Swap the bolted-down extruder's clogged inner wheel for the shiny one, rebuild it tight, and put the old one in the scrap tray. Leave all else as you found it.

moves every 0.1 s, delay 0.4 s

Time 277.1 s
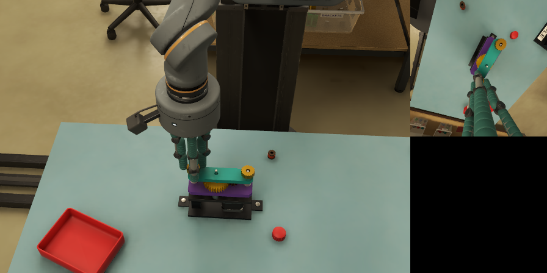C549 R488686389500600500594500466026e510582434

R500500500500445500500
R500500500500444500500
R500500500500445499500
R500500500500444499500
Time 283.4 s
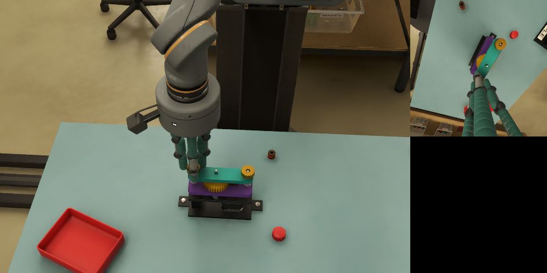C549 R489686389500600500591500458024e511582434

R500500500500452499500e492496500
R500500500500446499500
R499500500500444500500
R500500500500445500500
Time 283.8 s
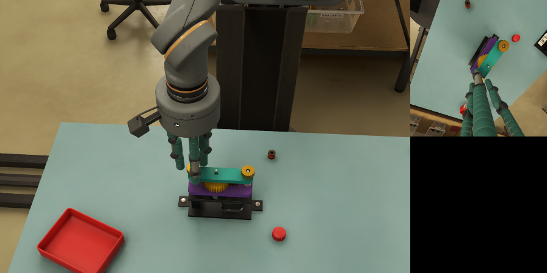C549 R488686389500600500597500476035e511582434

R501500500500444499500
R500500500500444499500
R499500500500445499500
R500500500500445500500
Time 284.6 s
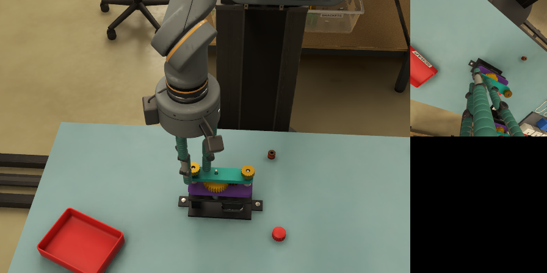C549 R488686389500600500516500599035e506580435

R500500500500445499500
R500501500500445499500
R500501500500445500500
R500500500500445500500
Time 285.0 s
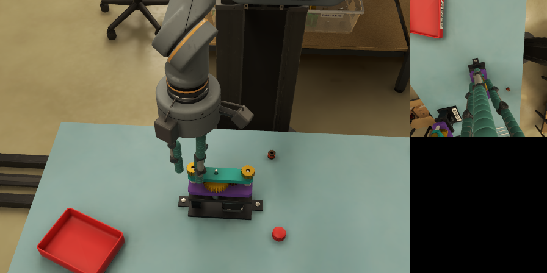C549 R488686389499600500438500578035e504579435

R500500500500444499500
R500500500500444499500
R499500500500444499500
R500500500500444500500
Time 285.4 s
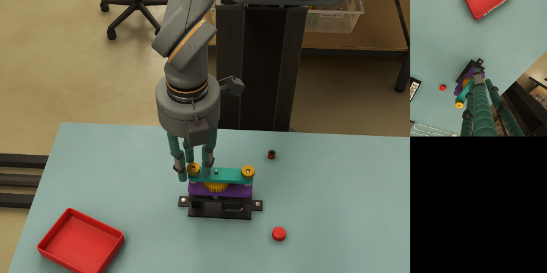C549 R489687389499600500400499507035e502580436

R500500500500448500500
R500500500500468500500
hold
R500500500500498500500
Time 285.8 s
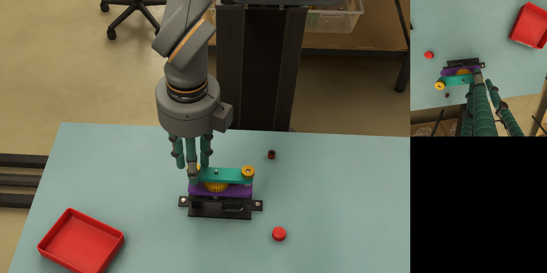C549 R488686389500600500429500430035e500580437

hold
hold
R500500500500503500485
R500500500500508500500
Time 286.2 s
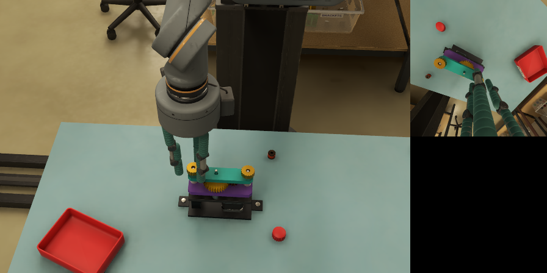C549 R488687389500600500461500408035e500580437

R500500500500525500500
R500500500500542500500
R499500500500551500500
R499500500500553500500
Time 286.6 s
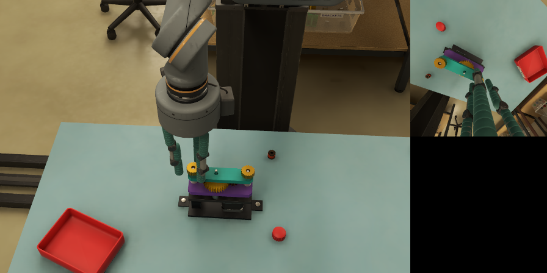C549 R488687389500600500458500409032e500580437

R500500500500552500495
R500500500500552500500
R499500500500552501500
R499500500500553501500
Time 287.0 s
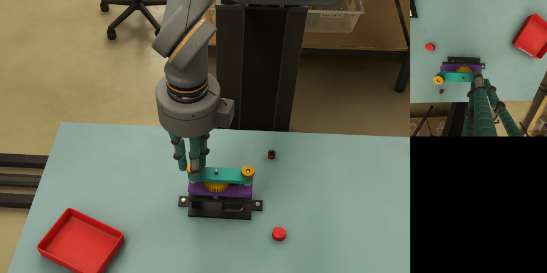C549 R489687389500600500413500451024e501580436

R499500500500552500500
R499500500500553500500
R499500500500552500500
R499500500500552501500
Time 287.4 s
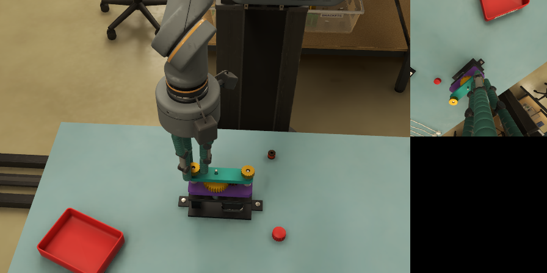C549 R489687389500600500403500526024e503579436

R499500500501552501500
R499500500500552500500
R499500500500553501500
R499500500500553501500
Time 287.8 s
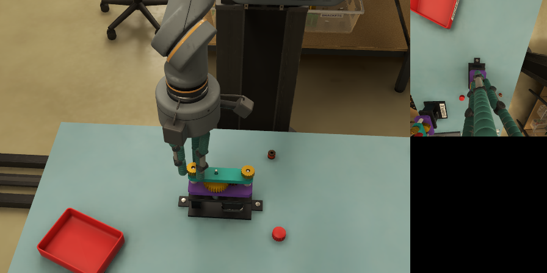C549 R489687389500600500451500587024e505580435

R499500500500552501500
R499499500500552501500
R499499500500552501500
R499499500501552501500
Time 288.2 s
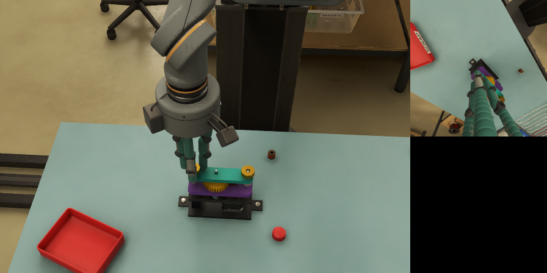C549 R489687389500600500527500596024e507580434

R499499500501553501500
R499499500500552501500
R500499500500552501500
R500499500500548501500
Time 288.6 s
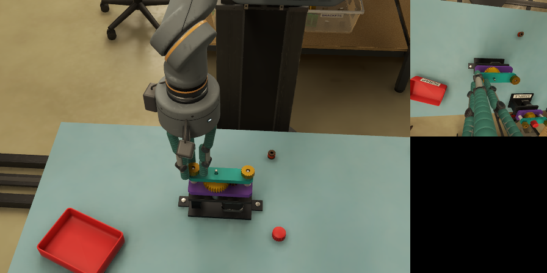C549 R489687389500600500587500549024e509581434

R499499500500530500500
R499499500500512500500
hold
hold
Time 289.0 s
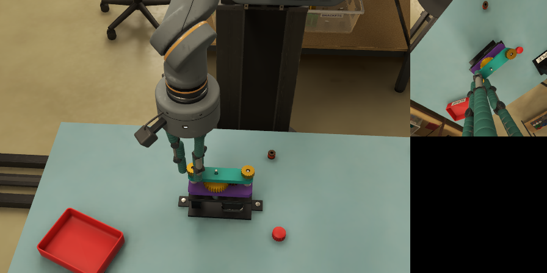C549 R489687389500600500596500474024e511582434

R500499500500488500511
R500499500500475500500
R500499500500461500500
R500500501500450500500
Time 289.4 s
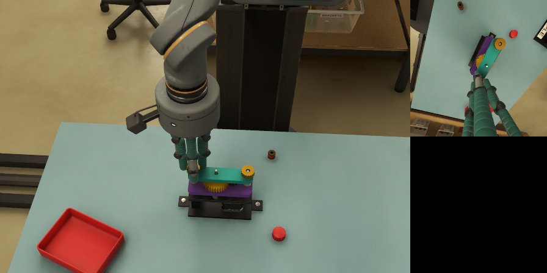C549 R489687389500600500590500456024e511583434

R501501500500445500500
R500501500500444500500
R500500500500444499500
R500500500500444499500
